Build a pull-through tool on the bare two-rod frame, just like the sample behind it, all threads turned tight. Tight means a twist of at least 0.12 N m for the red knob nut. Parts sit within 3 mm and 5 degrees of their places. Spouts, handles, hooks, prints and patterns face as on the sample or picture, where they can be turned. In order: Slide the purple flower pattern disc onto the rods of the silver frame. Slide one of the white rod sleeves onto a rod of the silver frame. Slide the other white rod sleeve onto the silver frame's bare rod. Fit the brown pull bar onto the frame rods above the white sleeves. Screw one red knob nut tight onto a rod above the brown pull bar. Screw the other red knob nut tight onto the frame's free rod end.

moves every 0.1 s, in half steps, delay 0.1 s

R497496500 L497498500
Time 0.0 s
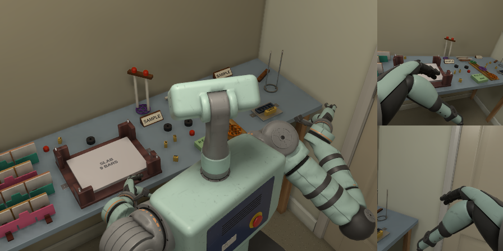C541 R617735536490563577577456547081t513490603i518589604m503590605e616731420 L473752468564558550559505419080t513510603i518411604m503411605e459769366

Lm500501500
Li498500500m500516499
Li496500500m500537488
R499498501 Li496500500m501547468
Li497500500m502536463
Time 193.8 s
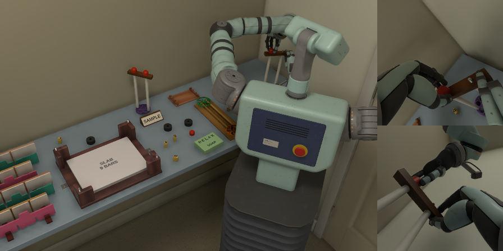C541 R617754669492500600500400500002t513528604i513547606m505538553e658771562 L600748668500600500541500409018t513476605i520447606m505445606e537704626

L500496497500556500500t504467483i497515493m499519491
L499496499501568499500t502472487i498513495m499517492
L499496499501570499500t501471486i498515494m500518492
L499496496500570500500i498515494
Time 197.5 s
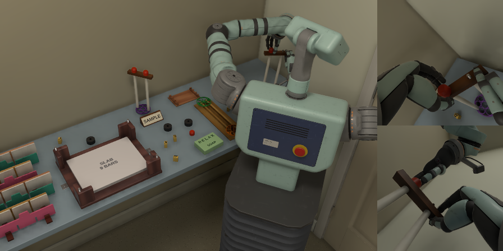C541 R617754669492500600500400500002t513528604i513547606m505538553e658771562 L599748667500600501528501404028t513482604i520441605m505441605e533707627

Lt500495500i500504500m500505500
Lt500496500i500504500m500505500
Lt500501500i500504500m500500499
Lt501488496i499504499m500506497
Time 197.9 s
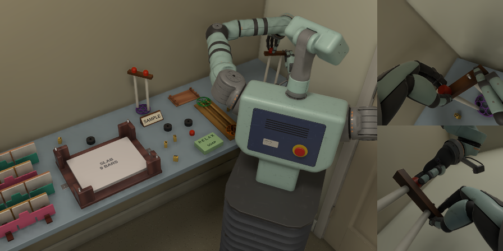C541 R617754669492500600500400500002t513528604i513547606m505538553e658771562 L599748667500600501528501404018t513476605i520446605m505445606e533707627

L501498499t503474489i498510496m499512494
Lt504467484i498513494m499516493
Lt502476490i499510496m499512495
Lt502475489i499511496m500514494
hold
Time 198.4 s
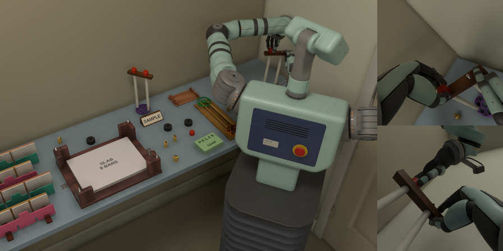C541 R617754669492500600500400500002t513528604i513547606m505538553e658771562 L599748668500600501528501404014t513473604i520447604m505445605e533707627

Lt502476490i498510497m500513495
L500496497500502500500t502478491
L500496497500514500500t501478491i498509497
L500496497500540500500t501480492m499512495
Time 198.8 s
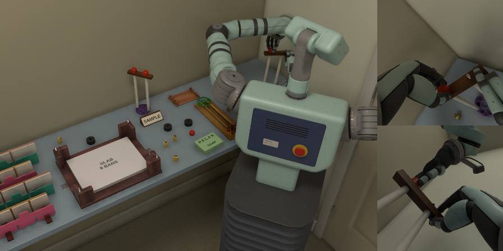C541 R617754669492500600500400500002t513528604i513547606m505538553e658771562 L599748668500600501527501404014t514473604i519447605m506445605e533707627

L500496497500560500500t500481493i499508498m499511496
L500496497500568500500t499478491i499510496m499512495
L500496497500570500500t498476490i499512496m500512495
L500496497500570500500t498474488i499514495m500513494
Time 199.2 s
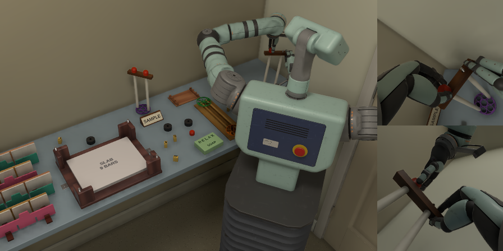C541 R617754669492500600500400500002t513528604i513547606m505538553e658771562 L599748668500600501483501401014t516473604i519446605m504446605e524713626

L501496496500560500500t497475488
L503496497500532500500t496476489i498513496m501514494
Lt494478490i497512496
hold
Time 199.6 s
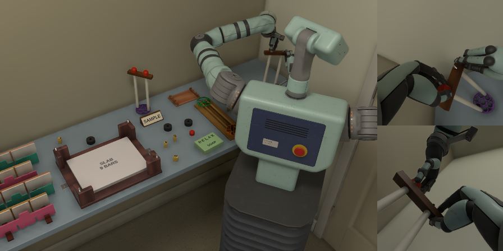C541 R617754669492500600500400500002t512528604i513547606m505538553e658771562 L599748668500600501452501412012t518471604i521447605m504446605e518718624

Lt492480491i498511496m501512495
Lt495487495i499506498m500508497
L501496496500498500500t499498500i500501500m500501500
L501496496500480500500t501500500i500499500m500499500
L501498496499442501500t500501500i500498500m500498500
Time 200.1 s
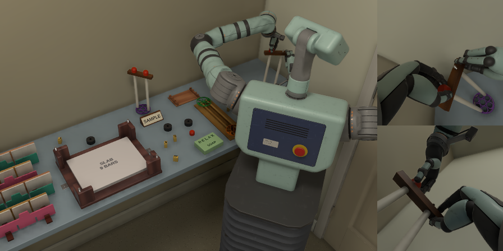C541 R617754669492500600500400500002t512528604i513547606m505538553e658771562 L599748668500600501452501412014t518473604i520446605m504445605e518718624

L501498496499410501500t500501500i500498500m500498500
L503496497500398500500t500502500i500497500m500497500
L503494500501412501500t499507500i500494500m500494500
L501494499503452503500t497507500i500496500
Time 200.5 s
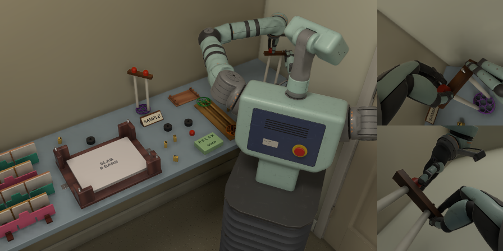C541 R617754669492500600500400500002t513528604i513547606m505538553e658771562 L599748667501600499507499400019t518475604i520444605m504442606e528711626

Lt496506500i500497500m501498500
L497496497
Lt498502500
hold
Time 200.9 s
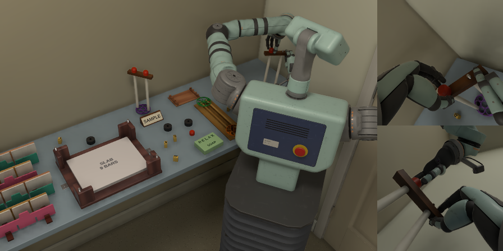C541 R617754669492500600500400500002t513528604i513547606m505538553e658771562 L599748668500600500528500404030t514481604i520439605m505438606e533707627

Lt499501500
L503498500
hold
hold
